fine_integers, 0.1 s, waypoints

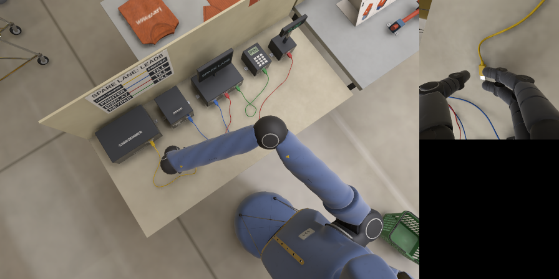R 771 86 42, -22 -19 -96, 83 48 -28, 26, tips 0 -52 176, 15 -4 167, -15 -4 168. Base. Camera 633 99 1339, 12 -12 -99, -69 -72 1
77104,8559,4189,-14959,-26221,4198,2584,0,-5221,17631,1517,-384,16701,-1517,-389,16752,0,0,0

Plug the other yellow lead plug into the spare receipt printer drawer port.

72389,10127,5600,-13077,-29452,1126,2571,0,-5216,17613,1517,-435,16722,-1517,-404,16754,18,1,11
